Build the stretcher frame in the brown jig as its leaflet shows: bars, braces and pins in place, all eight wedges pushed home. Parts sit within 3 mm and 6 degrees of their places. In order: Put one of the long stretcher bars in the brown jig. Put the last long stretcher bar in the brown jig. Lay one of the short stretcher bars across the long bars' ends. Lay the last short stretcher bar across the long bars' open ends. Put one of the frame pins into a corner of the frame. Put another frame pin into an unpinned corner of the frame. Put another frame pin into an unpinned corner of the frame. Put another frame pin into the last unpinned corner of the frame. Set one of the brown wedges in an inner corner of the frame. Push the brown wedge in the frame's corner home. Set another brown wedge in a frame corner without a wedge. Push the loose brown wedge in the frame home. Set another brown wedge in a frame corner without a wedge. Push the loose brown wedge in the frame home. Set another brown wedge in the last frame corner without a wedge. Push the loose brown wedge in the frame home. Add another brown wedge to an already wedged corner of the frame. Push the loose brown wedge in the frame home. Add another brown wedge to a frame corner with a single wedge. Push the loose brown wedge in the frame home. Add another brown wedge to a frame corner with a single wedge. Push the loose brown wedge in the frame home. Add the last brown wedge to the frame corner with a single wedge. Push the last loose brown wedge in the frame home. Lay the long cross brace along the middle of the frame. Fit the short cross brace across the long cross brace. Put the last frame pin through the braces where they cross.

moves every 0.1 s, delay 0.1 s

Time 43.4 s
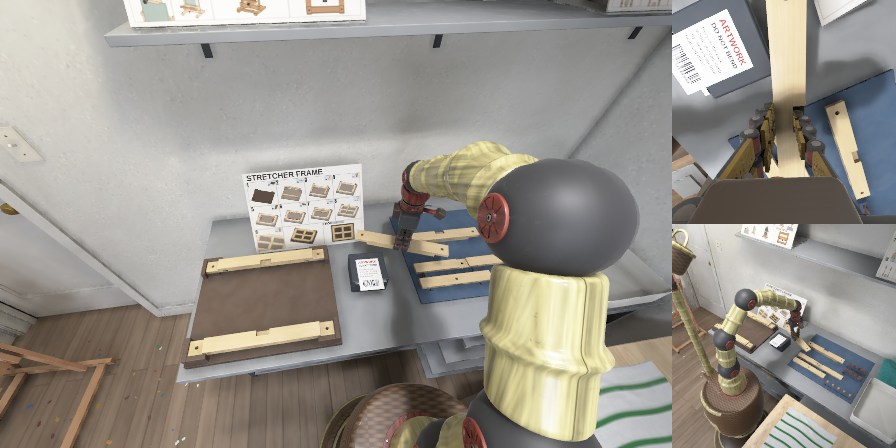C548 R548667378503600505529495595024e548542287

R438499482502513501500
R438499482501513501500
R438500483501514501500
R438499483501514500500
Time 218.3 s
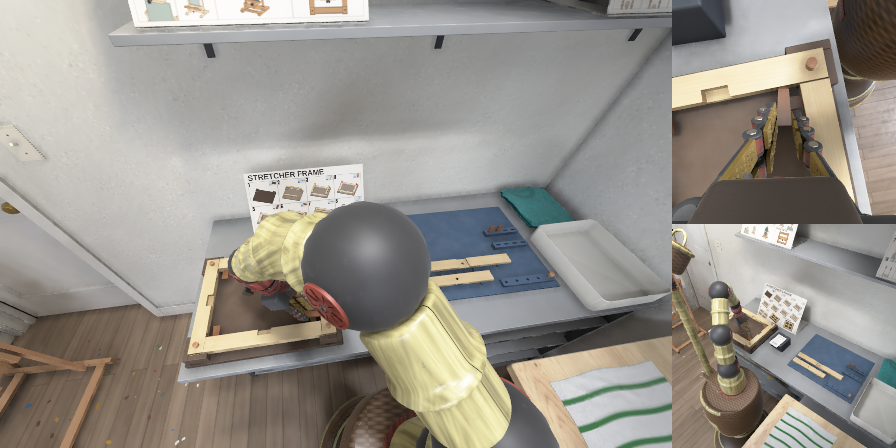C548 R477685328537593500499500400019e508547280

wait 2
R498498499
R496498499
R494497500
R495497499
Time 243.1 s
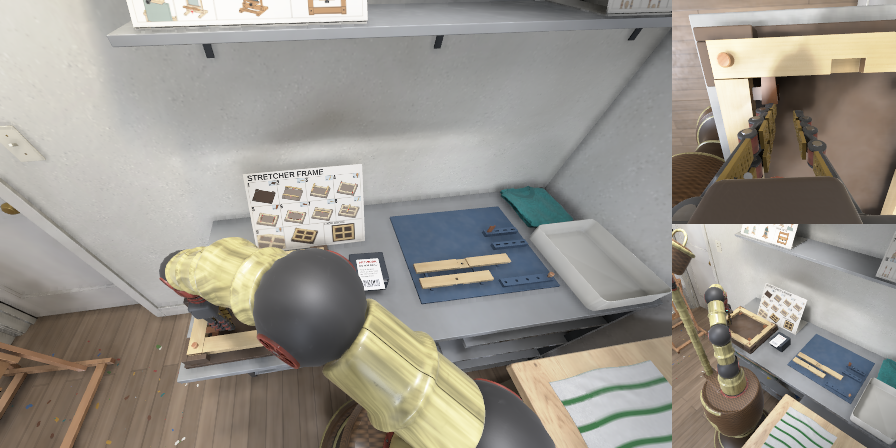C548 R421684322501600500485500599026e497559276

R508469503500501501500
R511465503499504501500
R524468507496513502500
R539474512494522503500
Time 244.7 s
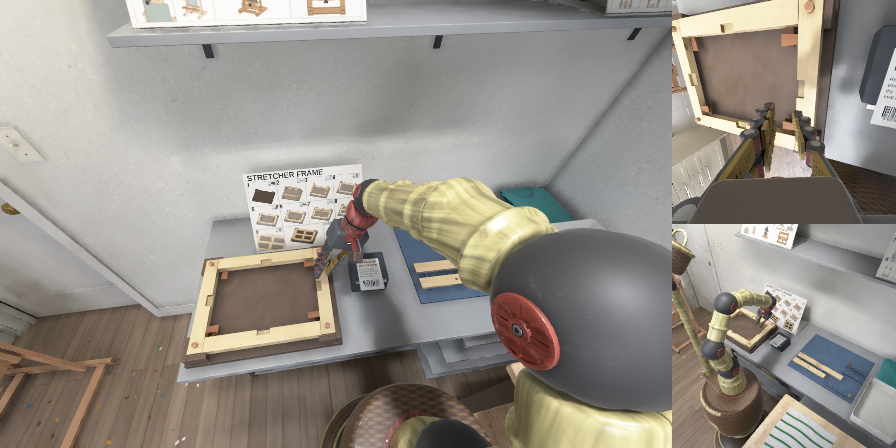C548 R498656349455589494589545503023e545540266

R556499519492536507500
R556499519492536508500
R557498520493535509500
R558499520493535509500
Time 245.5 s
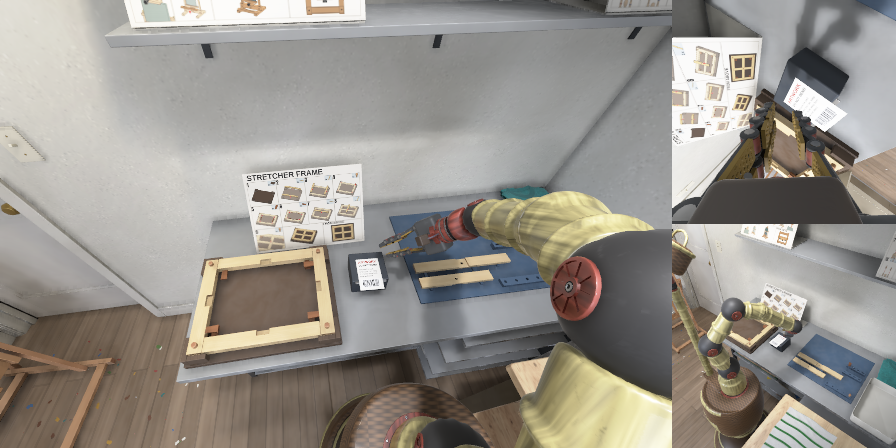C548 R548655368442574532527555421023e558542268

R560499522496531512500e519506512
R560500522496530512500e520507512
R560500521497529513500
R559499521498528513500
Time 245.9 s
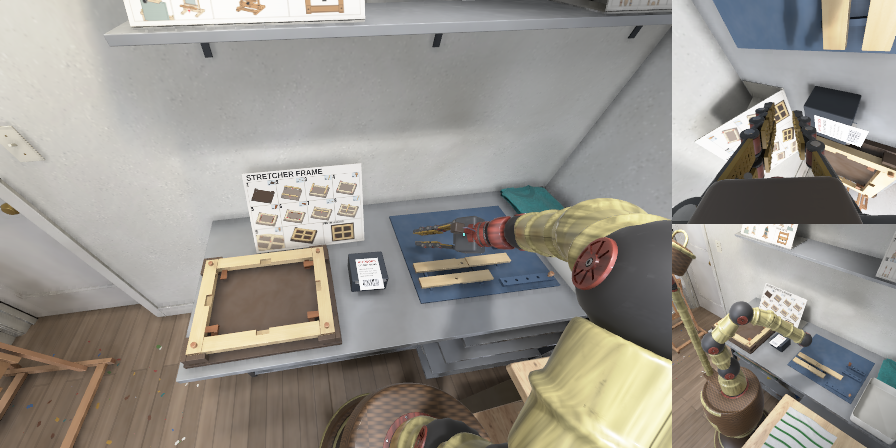C548 R571655376446567551484551416023e564543271

R559500521498527513500
R559502521499526513500
R559505522499526513500
R559509521499525514500
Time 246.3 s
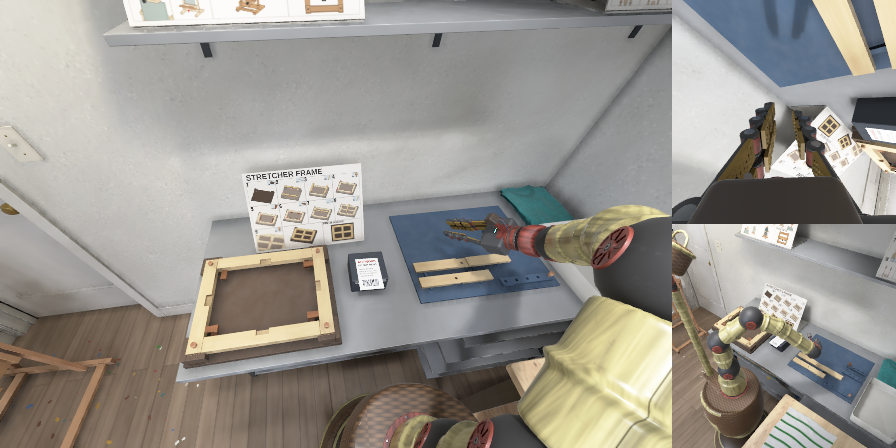C548 R601656386458557570438539432023e578549278

R558512521500523514500
R557515520501522514500
R556518520501521514500
R554522520502520514500
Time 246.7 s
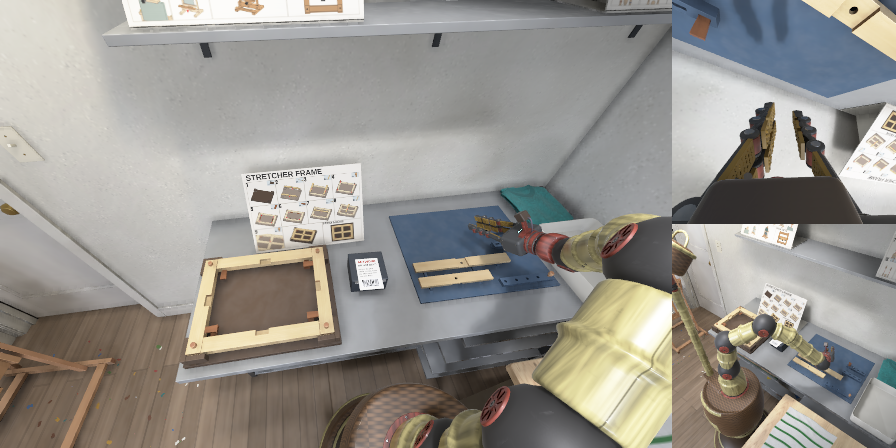C548 R623662394469550581415524453023e588555283

R553525520503519514500
R551527518503517513500
R546528516504515510500
R538528514505513508500
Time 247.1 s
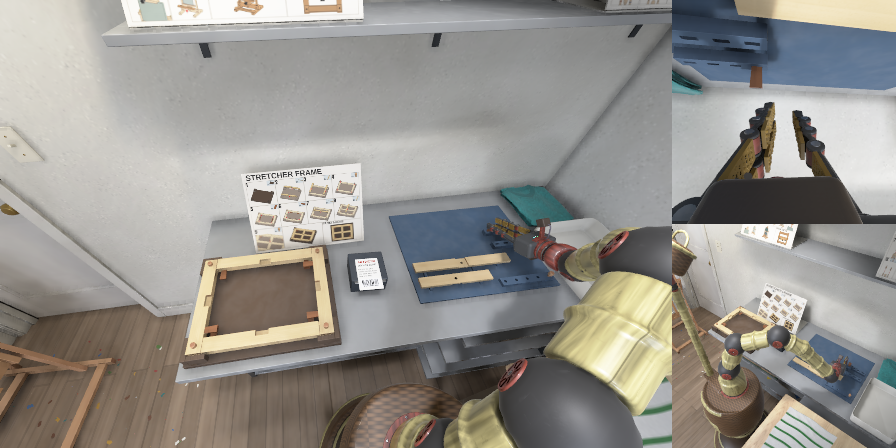C548 R649675403482541589402504479023e605572293

R522526509504509504500
R507521504502504501500
R499511501
R497503500
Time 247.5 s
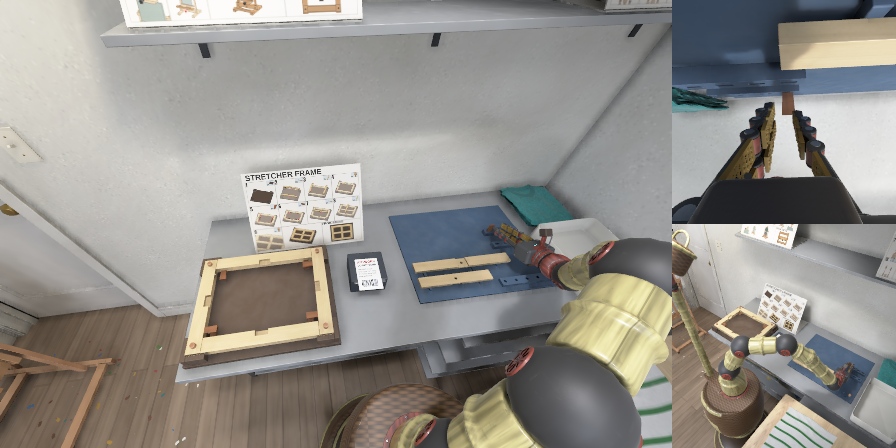C549 R655684405487537592401500486023e609580296

R498499500
hold
hold
hold
R498498499
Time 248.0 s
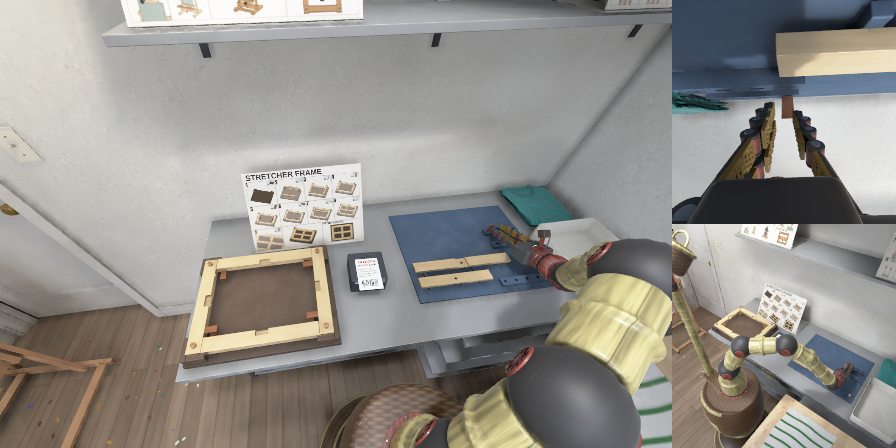C548 R655684406488537592401500487023e610581296

R497498499
hold
hold
hold
R498500505
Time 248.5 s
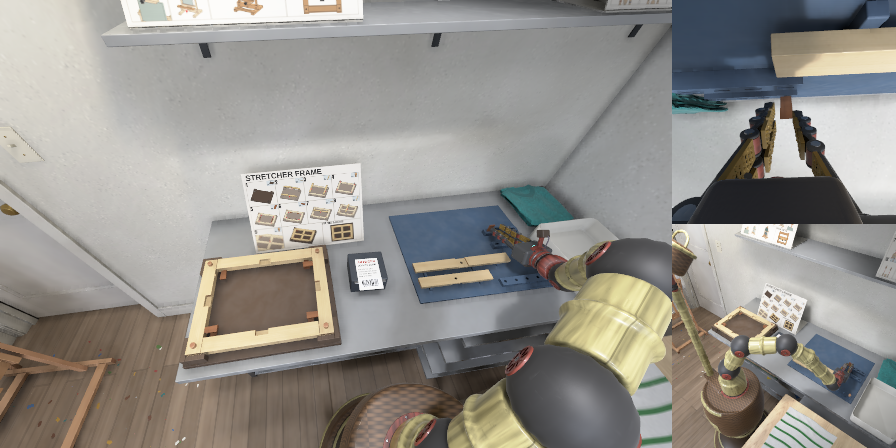C548 R655685406488537592401500487023e610581296

R496502511
R495503512
R496502510
R497499505
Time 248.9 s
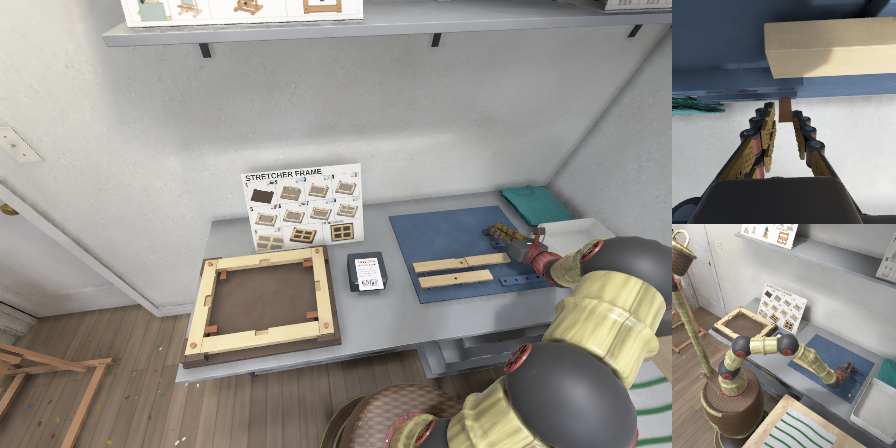C549 R653686410488538592401500487023e609583299

hold
R499498498
hold
hold
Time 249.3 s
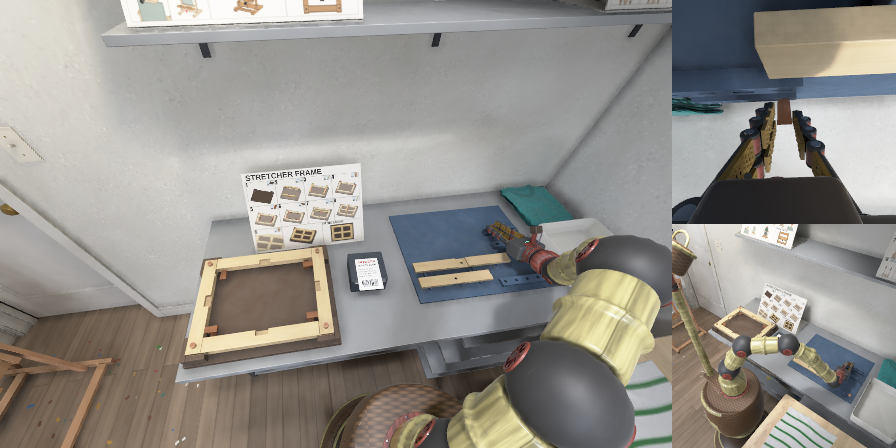C548 R653686411488537592401500487023e609583300

hold
hold
hold
R499498499500500500477
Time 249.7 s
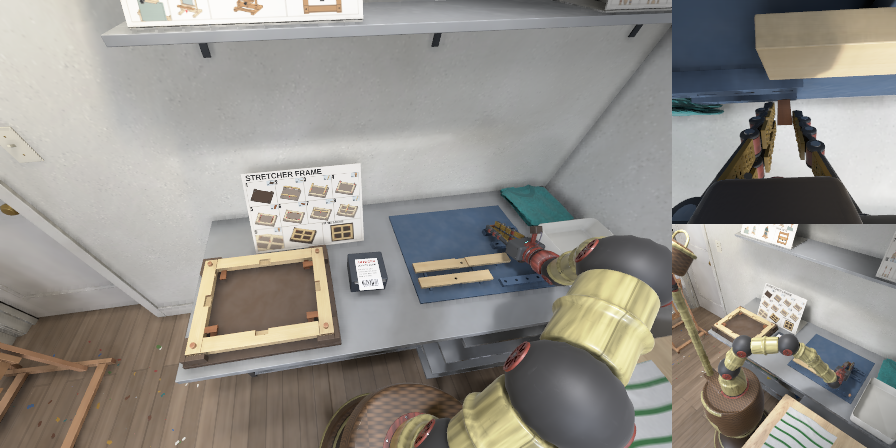C548 R653686411488537592401500487023e609583300

hold
hold
hold
hold
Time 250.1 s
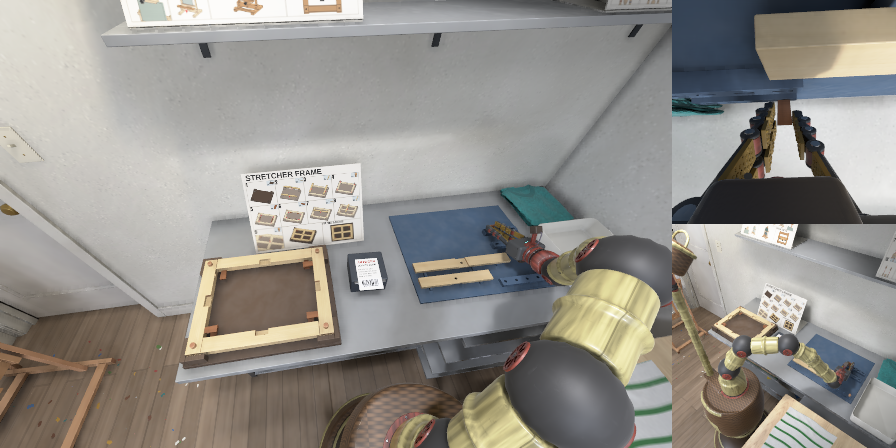C548 R653686411488537592401500487020e609583300

hold
hold
hold
hold
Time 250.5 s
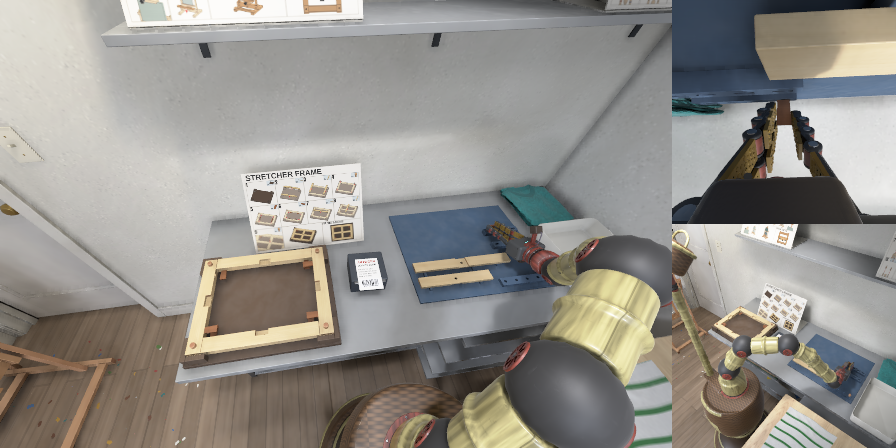C548 R653686411488537592401500487019e609583300

hold
R499483499
R499468499
R498459499
R492461498499498498500
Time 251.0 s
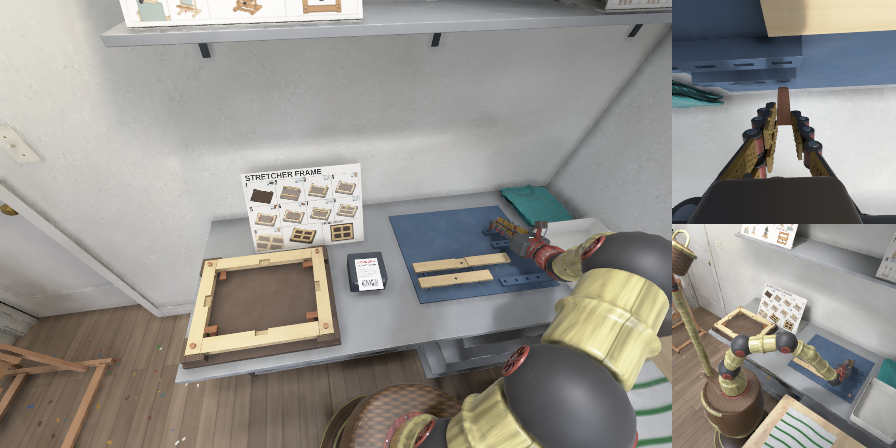C548 R653676411488537592401500487019e606576297

R478465496497494495500
R462471492496489491500
R449475488496485486500
R440478486497482483500
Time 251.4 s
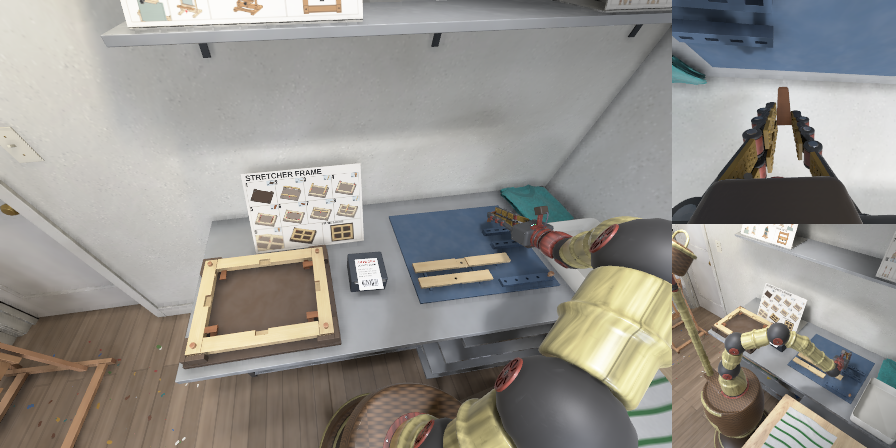C548 R638663408481544588404513473019e596564291

R436482486499480482500
R435485486500478482500
R435488486500476482500
R434489485500476482500
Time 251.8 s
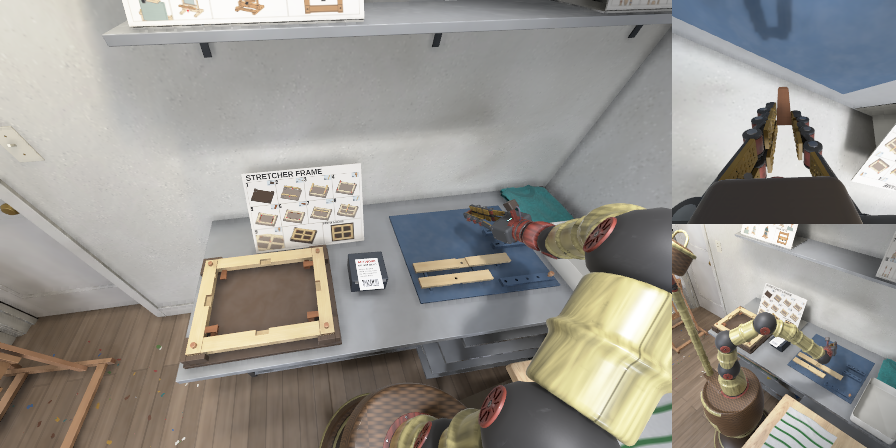C548 R611657402469551580424537447019e582554285

R434492485501475483500
R434494485502474483500
R434497485502473483500
R433497485503473483500
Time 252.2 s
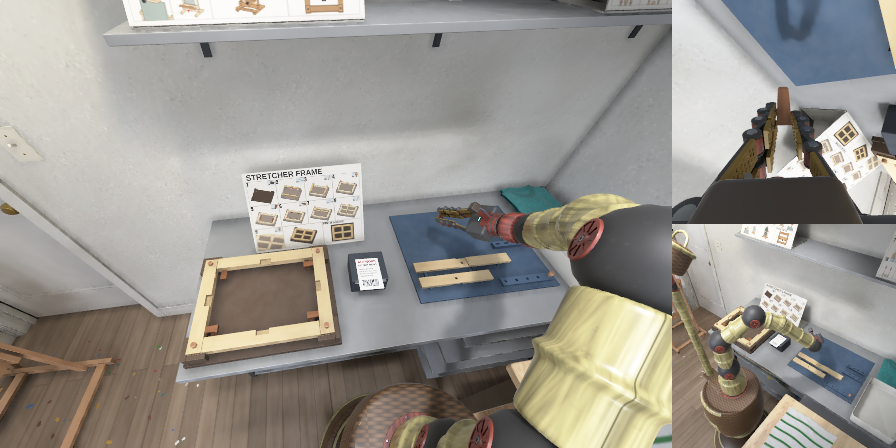C548 R584655396457560568460555426019e570548280

R433498484504472484500
R434499484505470484500
R435499485506469484500
R434499485507469485500
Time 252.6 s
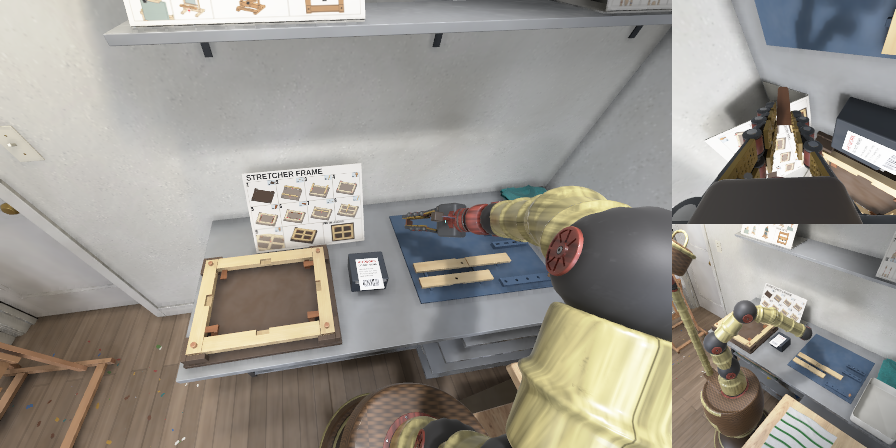C548 R555655390448568552508564424019e561545276

R434499484508469486500
R435500484508468486500
R435499484509467486500
R435499485510466487500
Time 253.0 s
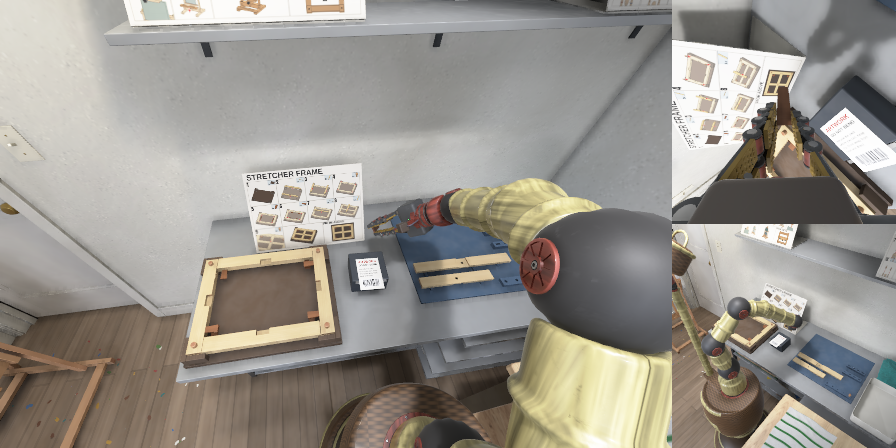C548 R527655384444575535554565447019e553544274

R435499484511465488500
R436499484511465488500
R436499485512465489500
R435499485512465490500
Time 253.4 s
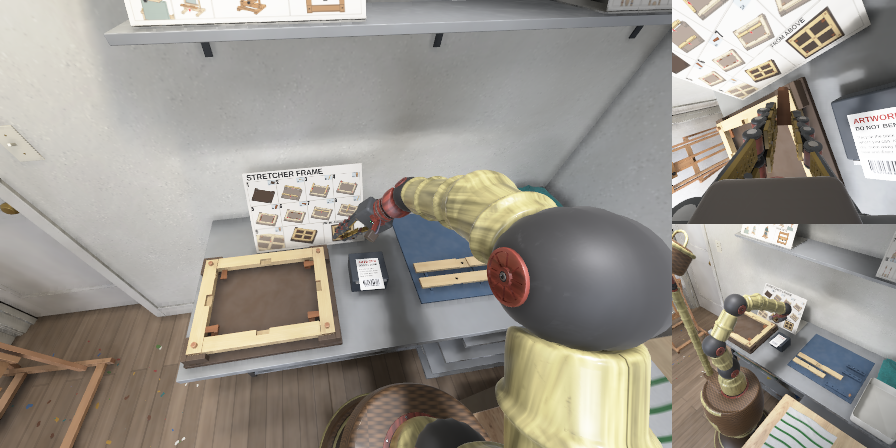C548 R499655377445581519582557493019e546544276

R435499485513465491500
R436500485514465492500
R437503484513466493500
R437506485513466493500
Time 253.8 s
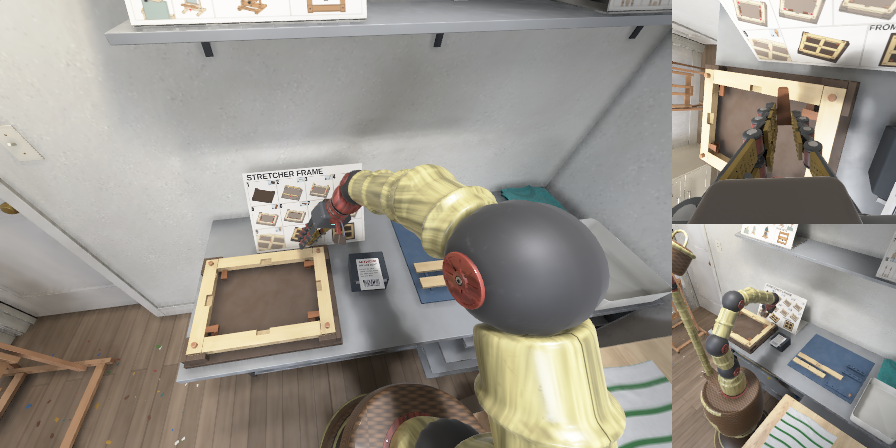C548 R472656371450586508579541546019e537546279

R437509485513466494500
R437512485513467494500
R438515485513468495500
R439517485512469495500
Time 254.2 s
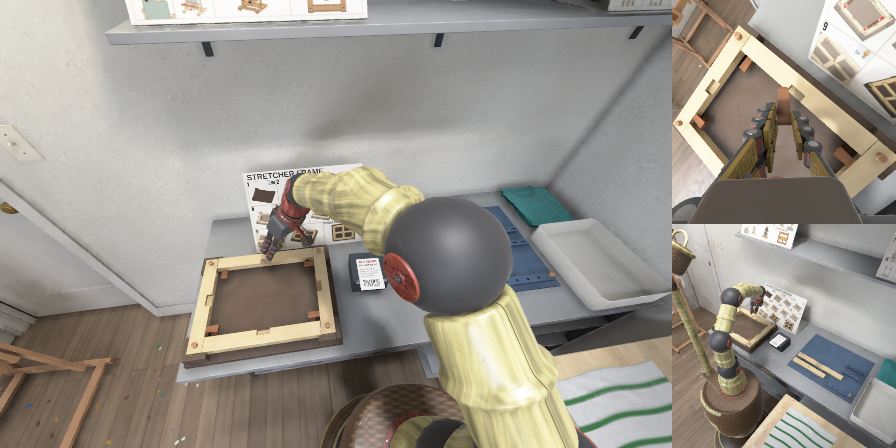C548 R448661366457590503554524581019e527549283

R440520485512469495500
R443522486512470496500
R454526489510477498500
R468529492507484500500
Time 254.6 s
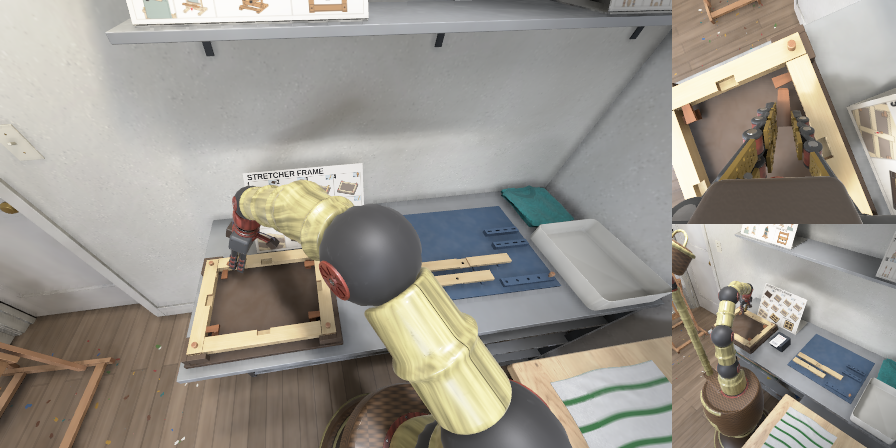C548 R423670360464593500514505599019e512557289

R485528495504491501500
R496523497
R501513498
hold
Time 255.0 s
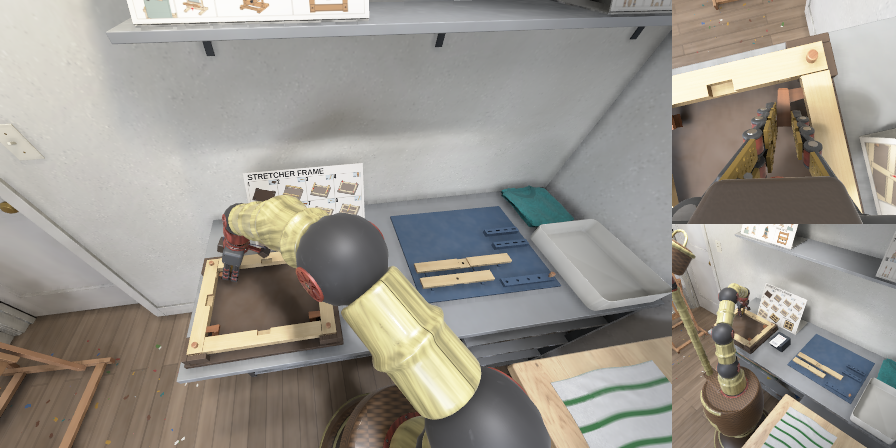C548 R417682359464593501504500600019e504564292

hold
hold
hold
R501499499
R502498499
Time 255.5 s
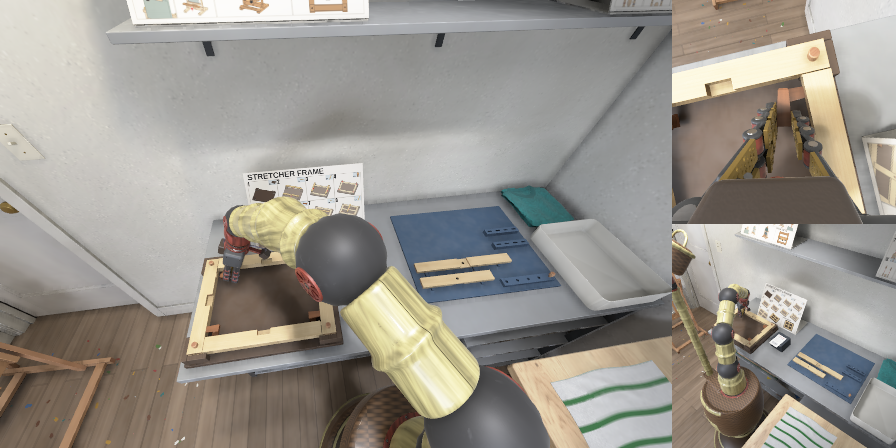C548 R417682359463593501504500600019e504564292

hold
R502498499
hold
hold
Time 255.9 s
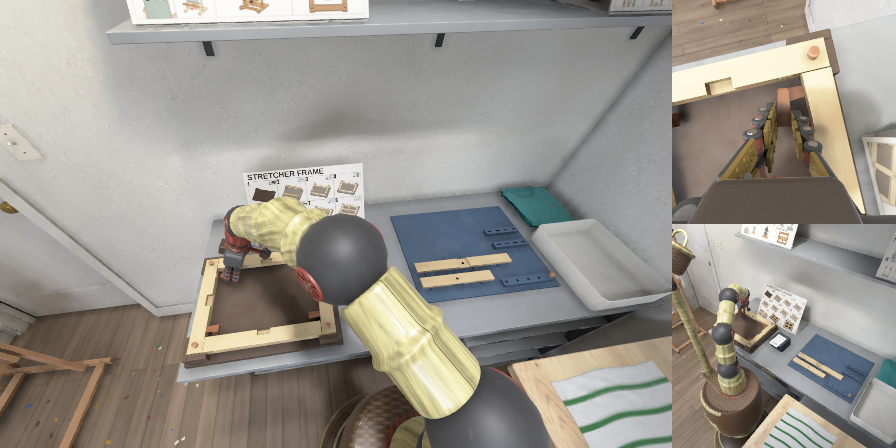C548 R417683359463593501504500600019e504564292

R500498499
R498499500500499501500
R496499501
R496500502500499501500
R495499502501499501500
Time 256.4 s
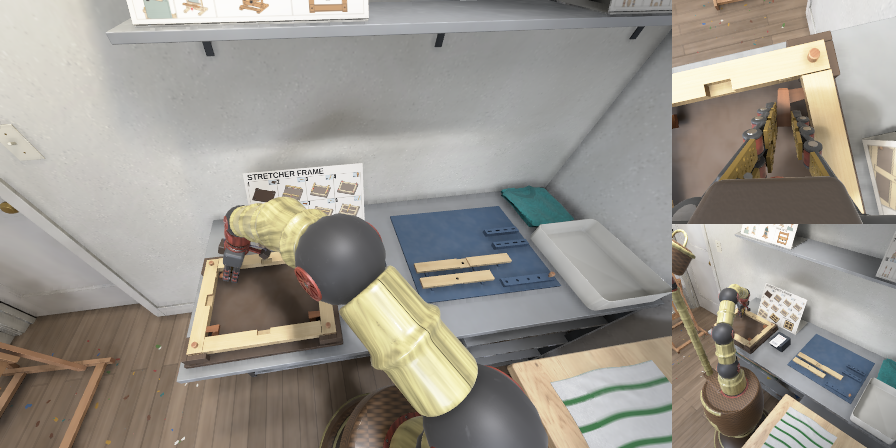C548 R416683359463593501503500600019e503565293

R496500500
R496499499
R496499499
R495499499
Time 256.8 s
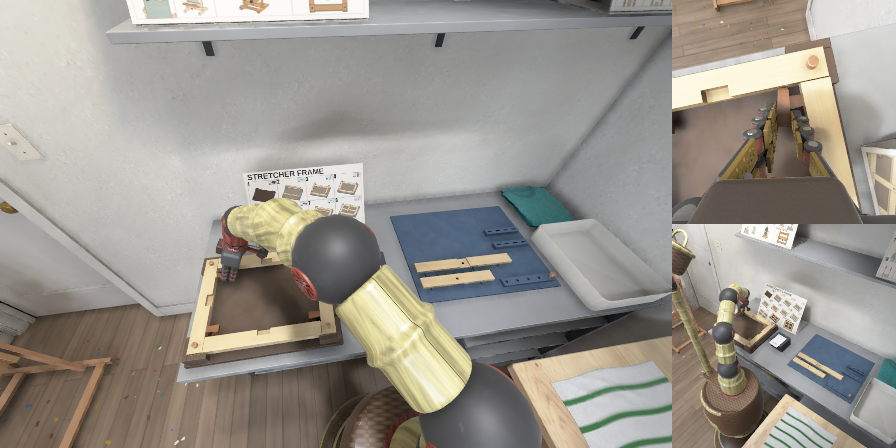C548 R413683360462593501502500600019e502566294

R495499499
R495498499
R497498499
hold
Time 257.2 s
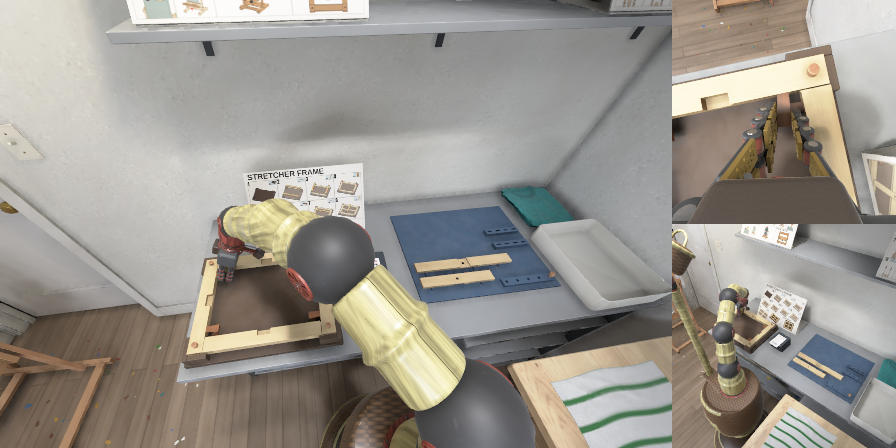C548 R411684360462593501502500600019e501567294

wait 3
R501497499500500500510
R501497499500500500507
hold
hold
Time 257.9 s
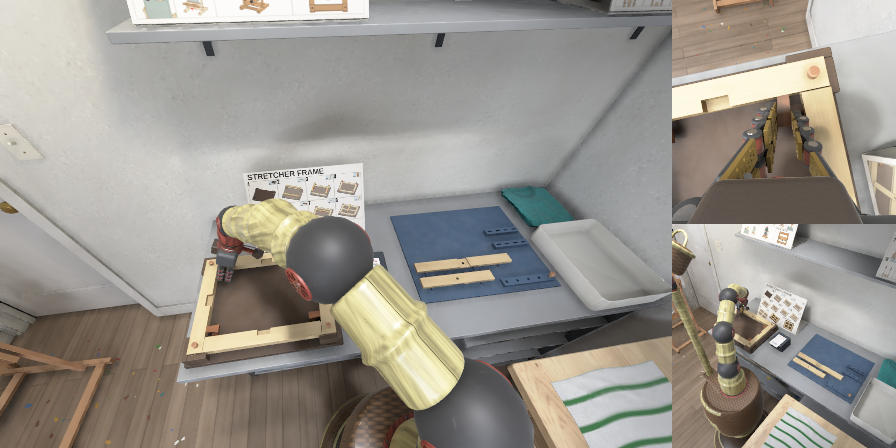C548 R411684360462593501502500600019e501567294

hold
hold
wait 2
R502499499
R508499498500499498500
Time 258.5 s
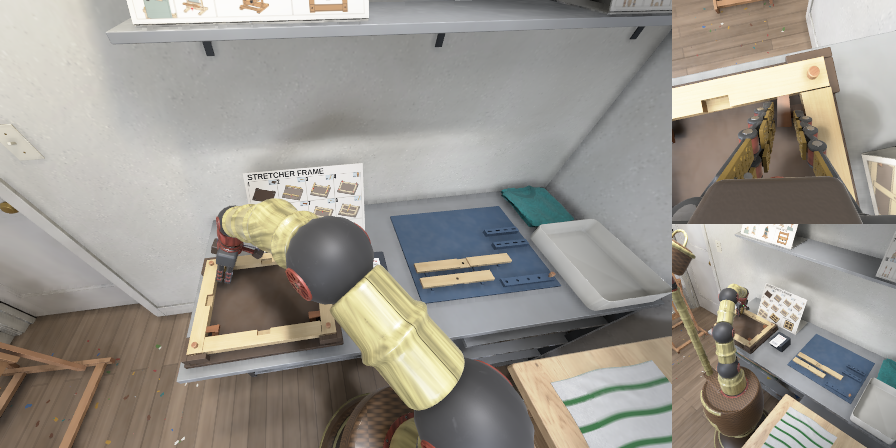C548 R411684360462593501502500600026e501567294

R514498497500498494500
R513498498500496488500
R510499499500495482500
R507501498501494481500
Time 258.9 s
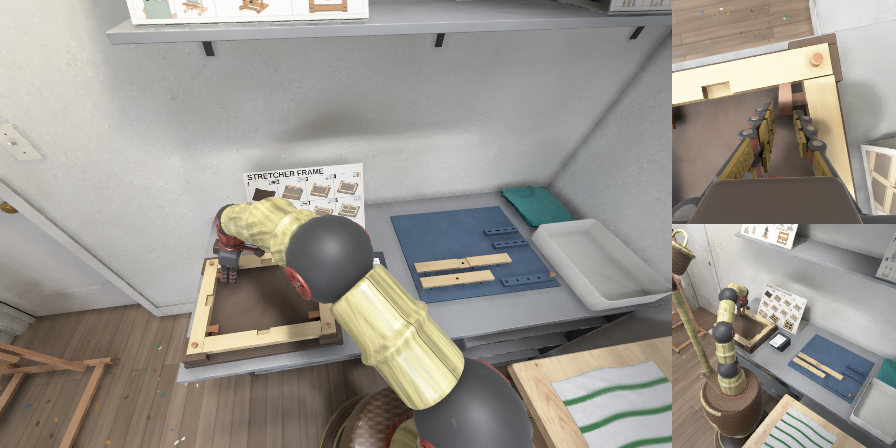C548 R415684359474597499497500600026e497567295

R505501495501494483500
R503500491501493487500
R500499490502493490500
R496498493501496494500
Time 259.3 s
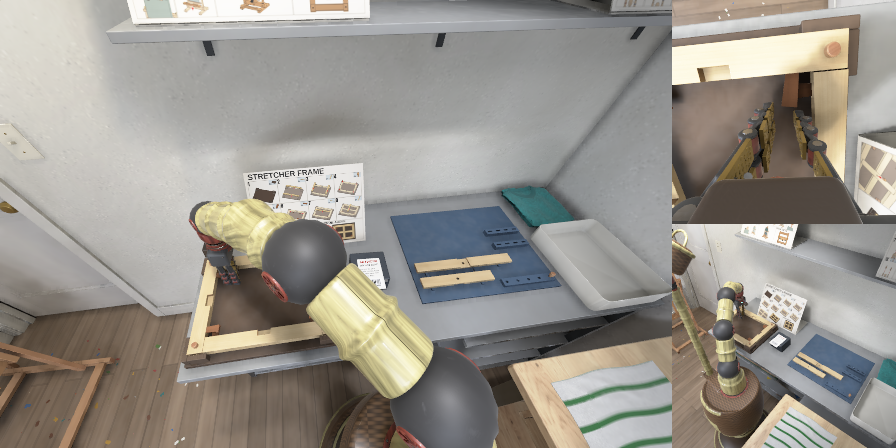C548 R417685357497600499488500599026e491570295

R492497496
R492498499
R493497501
R492497503
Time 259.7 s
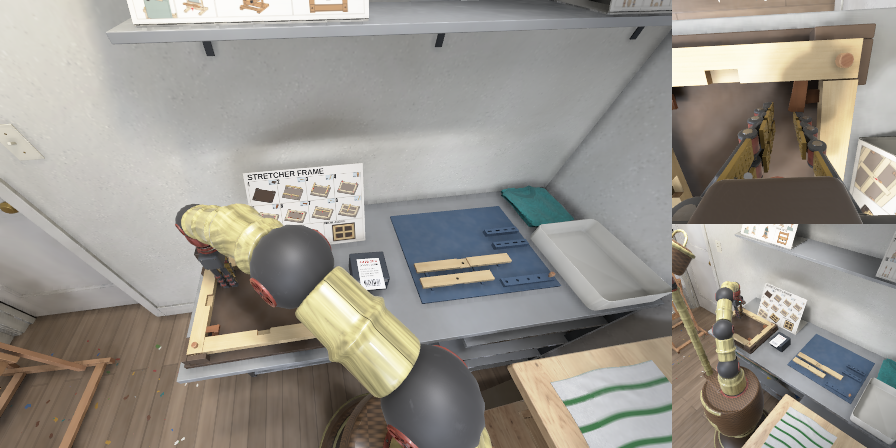C548 R414685356501600500486501599026e487573295

R493498503
hold
R497499499500499501500
hold
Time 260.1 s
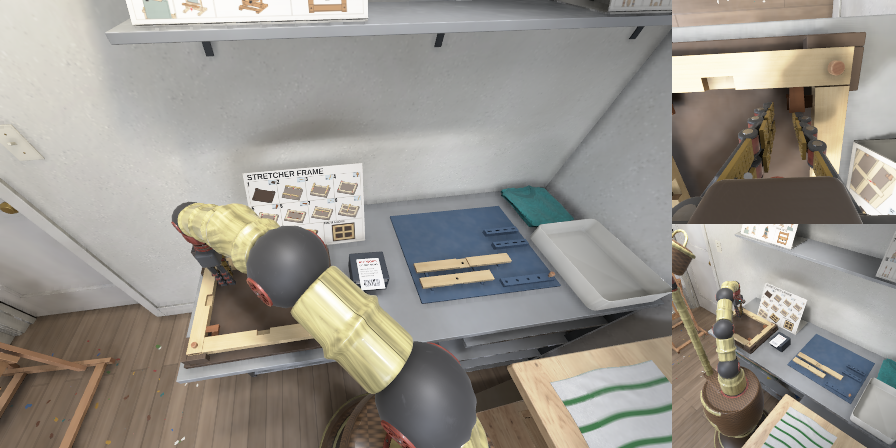C548 R413684358501600500486500599026e486574296

hold
hold
hold
hold
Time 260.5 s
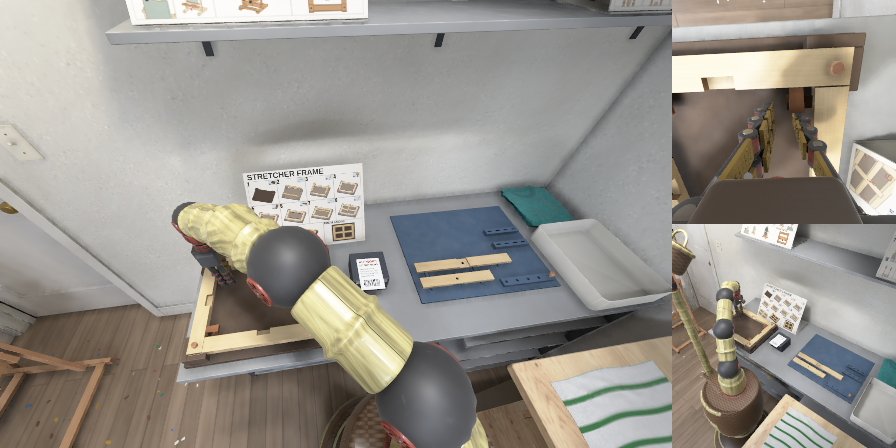C548 R412684358501600500486500599026e486574296

hold
hold
hold
hold
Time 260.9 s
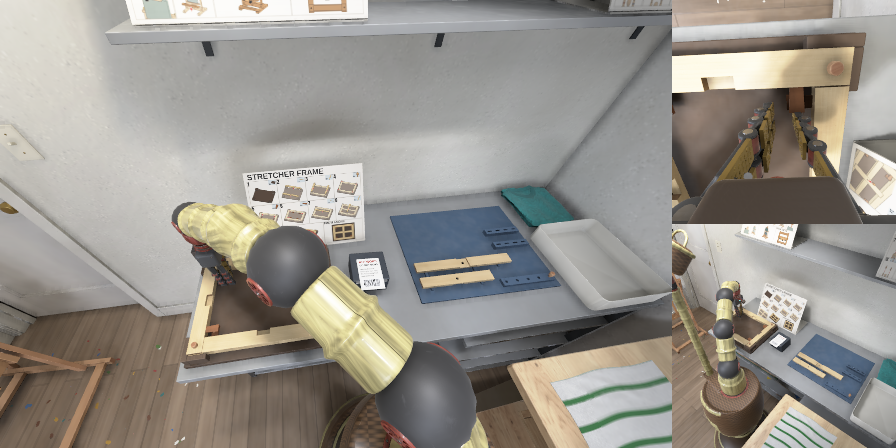C548 R412684358501600500486500599026e486574296

hold
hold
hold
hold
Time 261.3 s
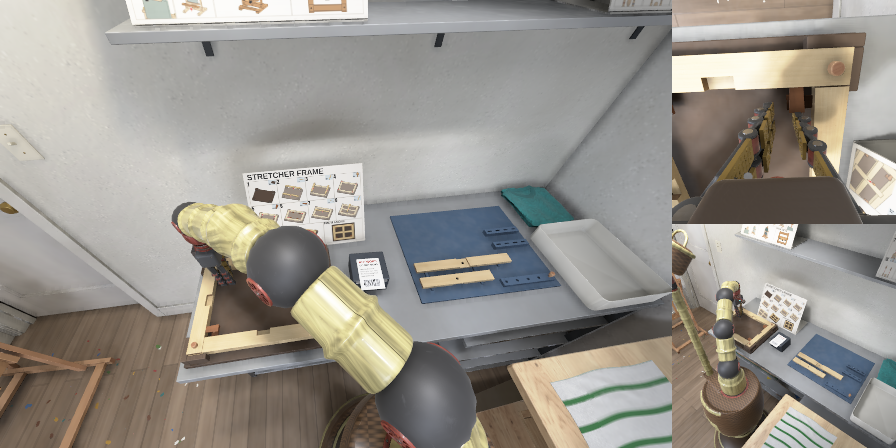C548 R412684358501600500486500599026e486574296

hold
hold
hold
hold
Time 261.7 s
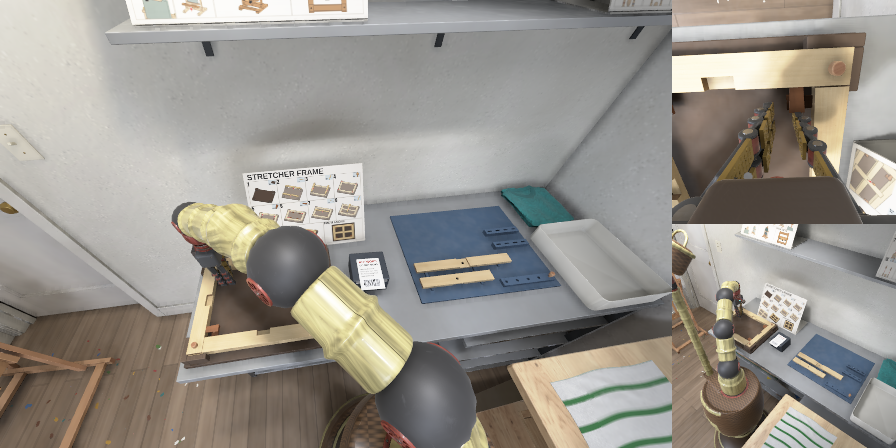C548 R412684358501600500486500599026e486574296

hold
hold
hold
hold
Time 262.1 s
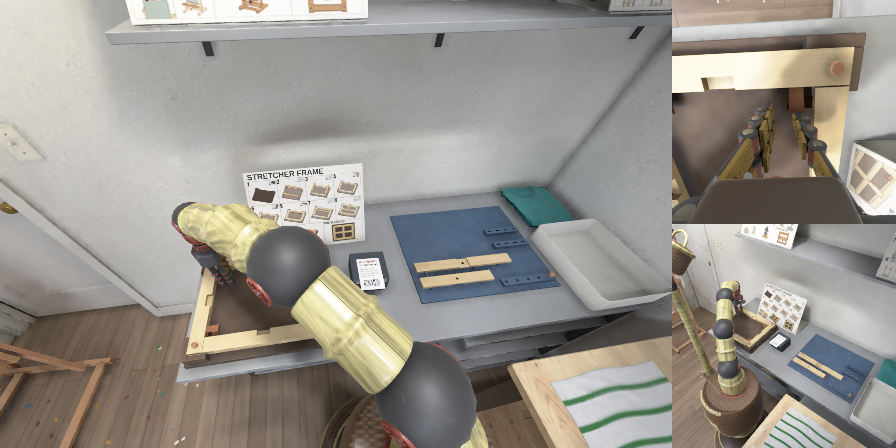C548 R412684358501600500486500599026e486574296

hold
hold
R503488498500499501520
R507477497
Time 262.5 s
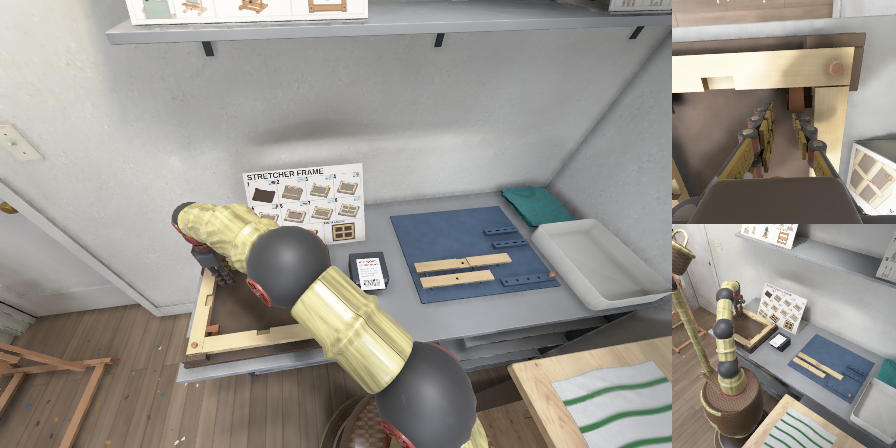C548 R413684357501600500486500599026e487573296

R510467498
R513463499
R528465502
R545471505
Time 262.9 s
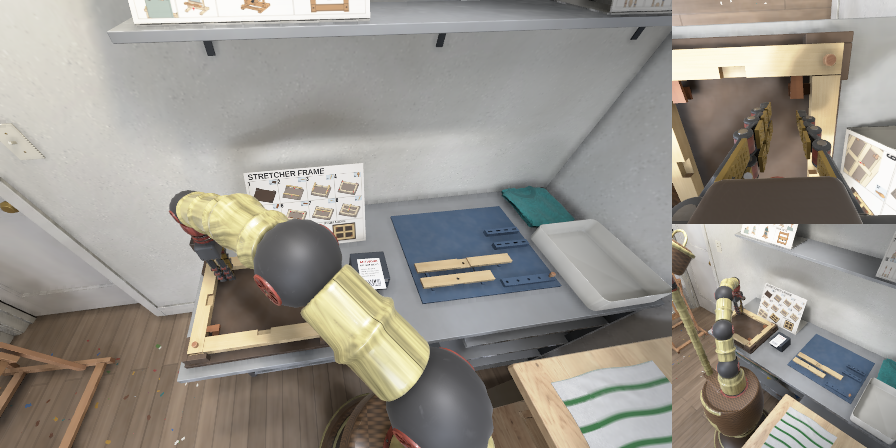C548 R418671357500600500485500599041e495564292

R557474506
R562476506
R564480505
R565484505
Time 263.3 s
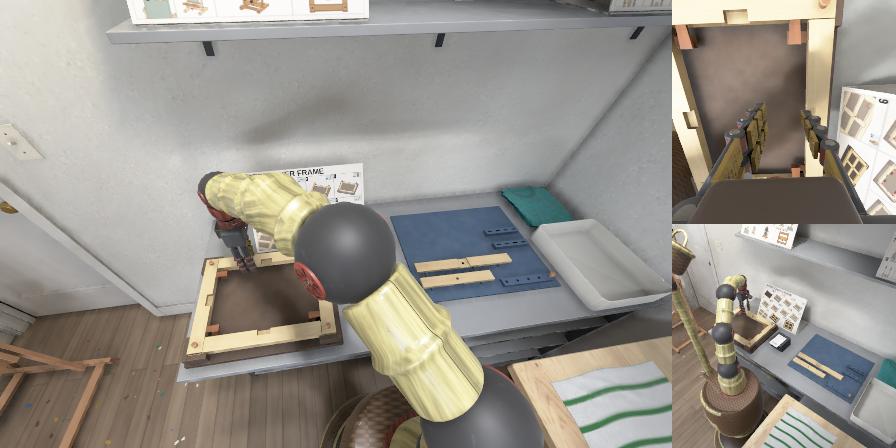C548 R439661360499600500485500599046e507555289

R565488506
R566490507500501499500
R567493507
R567495506
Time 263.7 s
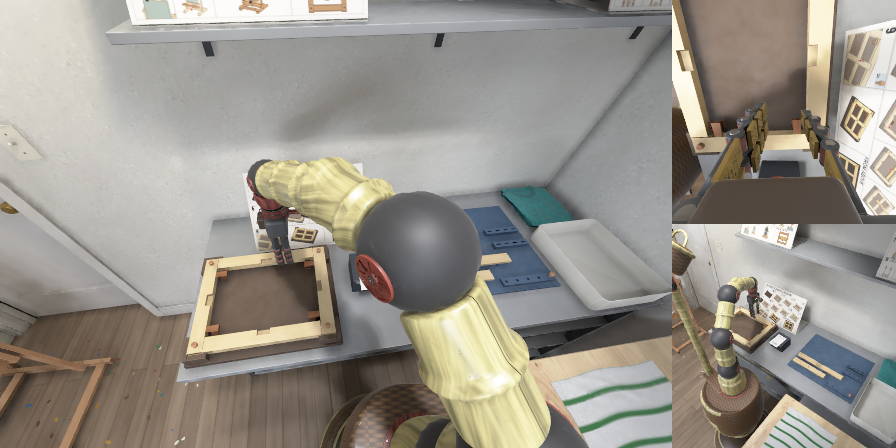C548 R466656363499600500485499599046e522547283

R567497506
R567498506
R567498506
R567499506
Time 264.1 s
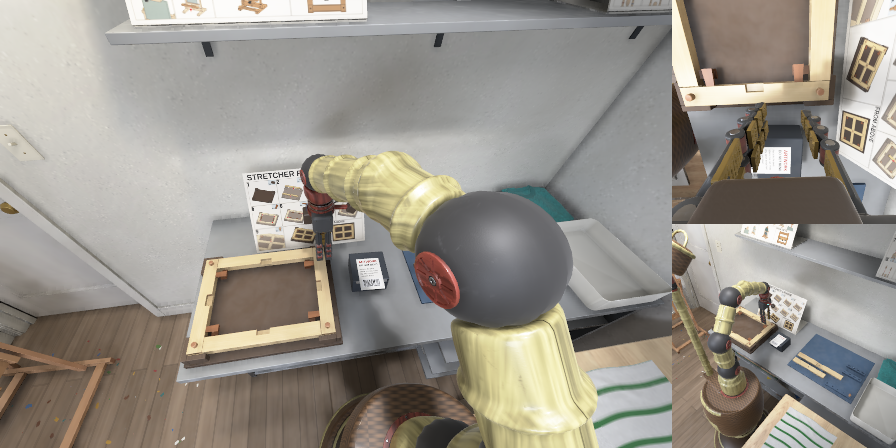C548 R495655366499600500486499599046e534543279

R567499506
R568499506
R568498507
R567499507
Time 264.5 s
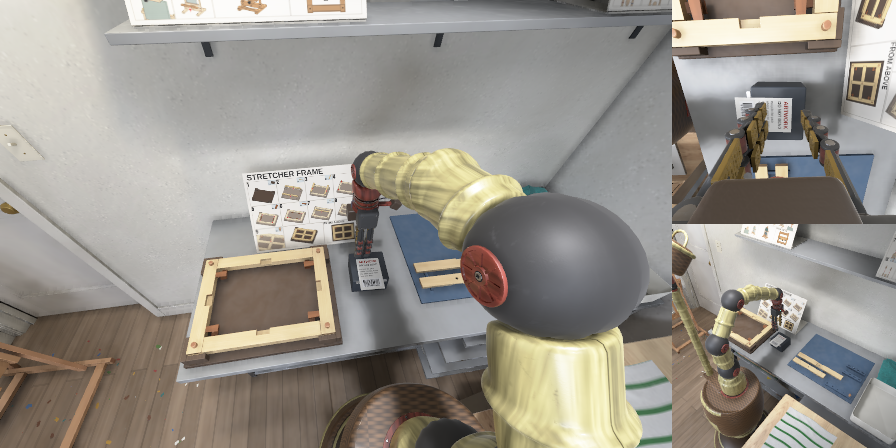C548 R527655369499600500486500599046e544541276

R567500507
R567500506
R568500506
R568500506
